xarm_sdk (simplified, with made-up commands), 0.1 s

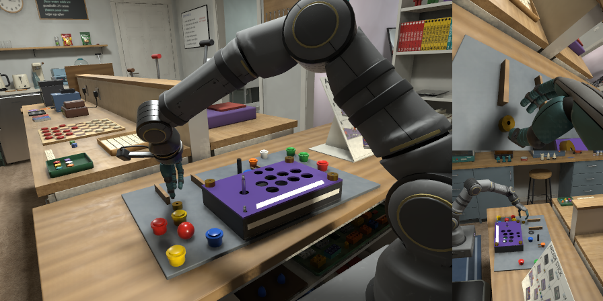R 548 177 60, 0 0 -100, 82 -58 0, 35, tips 12 15 104, 20 63 105, 5 63 105. Base. Camera -64 377 358, 83 -47 -31, -51 -86 -6
arm.set_servo_cartesian([548.1, 177.3, 60.1, -179.8, 0.0, 54.9])
arm.set_gripper_position(368)
arm.move_thumb(12.2, 15.4, 104.2)
arm.move_index(19.9, 63.1, 105.4)
arm.move_middle(4.9, 62.5, 104.9)
base.move(0.0, 0.0, 0.0)

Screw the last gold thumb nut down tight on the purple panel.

arm.set_servo_cartesian([548.6, 175.8, 49.3, -179.8, 0.0, 54.9])
arm.set_gripper_position(366)
arm.move_thumb(12.7, 15.2, 104.2)
arm.move_index(19.6, 62.7, 105.4)
arm.move_middle(4.9, 62.1, 104.9)
base.move(-0.1, 0.2, 0.0)
